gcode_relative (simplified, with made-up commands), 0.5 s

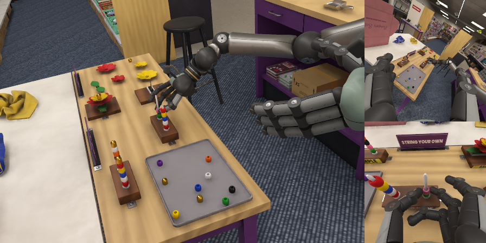R 809 -406 71, 73 35 -59, 45 -89 3, 13, tips 0 -14 143, 23 49 147, 0 16 148, -23 -22 98. L 475 172 433, 70 -70 -15, -60 -69 41, 126, tips 0 76 145, 23 -74 147, 0 -74 147, -23 -74 147. Base. Camera 571 630 668, 14 -84 -53, -99 -8 -12

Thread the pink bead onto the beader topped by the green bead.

T1 G91 G1 X0.1 Y-0.3 Z-1.6 A0.0 B0.0 C0.0 S12.8
T1 M100 (thumb) 0.0 -11.4 1.4
T1 M100 (middle) 0.0 12.3 2.2
